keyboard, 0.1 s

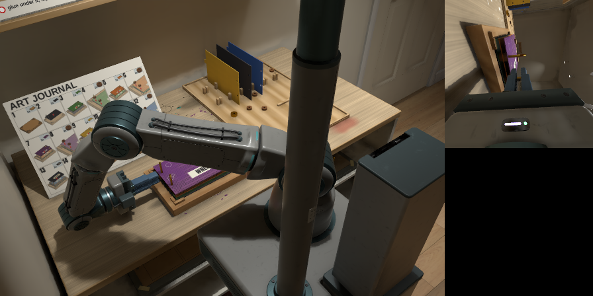R -236 786 776, 83 4 56, 4 -100 1, 9. Base. Camera 863, -4 66 75, 100 5 0

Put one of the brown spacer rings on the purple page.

> d6 r19 w8 j1
